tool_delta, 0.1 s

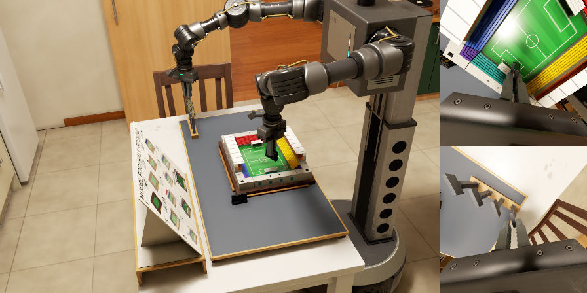R -201 908 1793, 0 100 0, -83 0 56, 12. L 137 946 1358, 0 100 0, 75 0 66, 6. Base. Camera 1090, -3 56 83, 100 6 0

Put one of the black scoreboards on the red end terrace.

R500500500 L559533499500500465494 B500500500
